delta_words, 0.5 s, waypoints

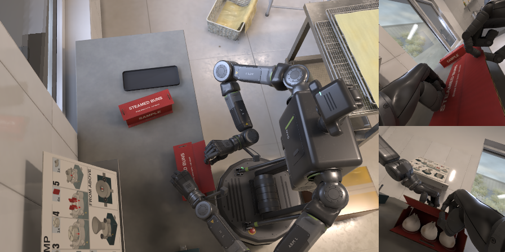R 100 1350 449, -73 46 -51, -49 -87 -9, 0, tips 18 41 105, 19 54 107, 6 45 63, -10 43 56, -22 42 51. L -1 1374 405, -30 85 43, 48 53 -70, 0, tips 21 -44 81, 16 -52 126, 6 -43 74, -10 -40 67, -22 -39 60. Base. Camera 1443, 2 91 42, 100 -3 0

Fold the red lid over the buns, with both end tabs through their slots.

R right 8 up 1 tipaway 0t503514490i503486491m500500501r500500500l500500500 L right 11 down 15 away 3 tipnear 1 tipright 1t500500500i501507498m500500500r500500500l500500500 B500500500
